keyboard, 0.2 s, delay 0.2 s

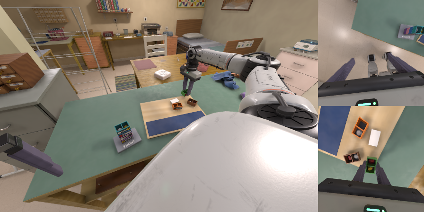R 191 438 610, 0 100 0, -53 0 85, 35. L -280 271 24, 0 100 0, 66 0 75, 128. Base. Head -48 43. Camera 496, 0 68 73, 100 0 0

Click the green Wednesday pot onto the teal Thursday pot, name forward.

R> a33 r25 s31 x9
